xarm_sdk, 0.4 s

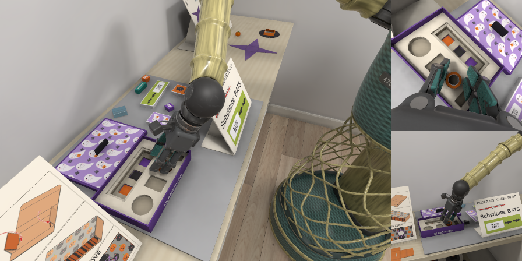R 820 59 73, 52 0 -86, 0 -100 0, 41. Base. Camera 760 438 561, -7 -70 -71, -99 12 -2
arm.set_servo_cartesian([819.9, 59.5, 72.7, -180.0, -31.2, 0.1])
arm.set_gripper_position(314)
base.move(0.0, 0.0, 0.0)

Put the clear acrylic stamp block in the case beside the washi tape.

arm.set_servo_cartesian([844.5, 17.6, 134.2, -180.0, -31.3, 3.0])
base.move(0.3, 0.0, 0.0)
